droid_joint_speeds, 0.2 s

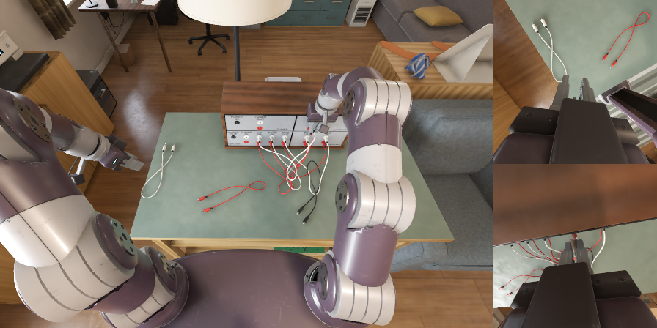R joints 8 44 9 72 3 42 -9, 620 -256 169, 20 0 -98, -1 -100 0, 10. L joints 37 4 29 103 34 43 -103, 417 337 235, 29 -25 -92, -65 -76 0, 24. Torso joints 720. Base. Head 0 55. Camera 41 0 787, 56 0 -83, 0 -100 0

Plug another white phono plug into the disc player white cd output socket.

[-0.01, 0.08, -0.04, -0.11, -0.01, 0.07, 0.02, 1.00, 0.00, 0.00, 0.00, 0.00, 0.00, 0.00, 0.00, 0.75, 0.000, 0.000, 0.000, 0.00, 0.00, 0.00]
